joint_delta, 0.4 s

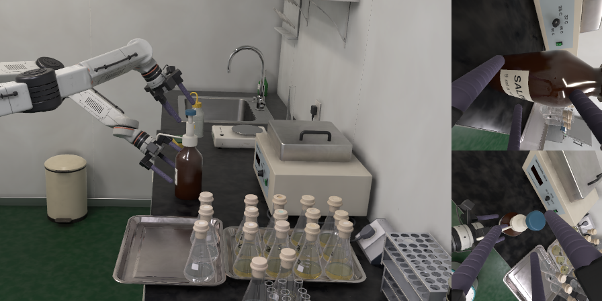R joints 102 -15 91 39 52 81 108, 807 230 1117, 58 17 -80, 77 23 60, 87. L joints 86 55 72 92 26 20 -32, 811 254 897, 80 -32 -50, 47 -18 86, 104. Torso joints 734. Camera 760 -1649 1643, 10 94 -33, 99 -9 5

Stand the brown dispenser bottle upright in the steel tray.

R441501478510473448551500 L497502505503490502501480
